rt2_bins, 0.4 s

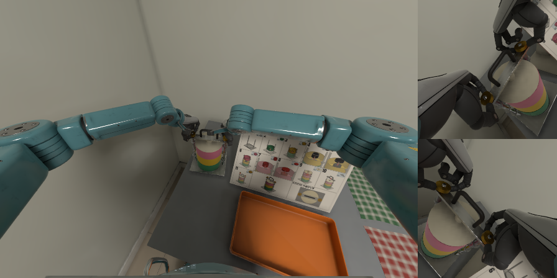R 548 -76 192, 0 0 -100, 100 -2 0, 9, tips 8 31 108, 26 64 108, 6 45 72. L 575 76 190, 0 0 -100, -87 49 0, 13, tips 17 -28 106, 17 -66 108, 6 -45 63. Base. Head 0 46. Camera 133 0 630, 69 0 -72, 0 -100 0

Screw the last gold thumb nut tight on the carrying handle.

0 128 128 128 128 128 128 255 131 126 128 124 131 129 128 128 128 128 128 128 128 128 128 255 128 128 128 128 128 128 128 128 128 128 128 128 128 128
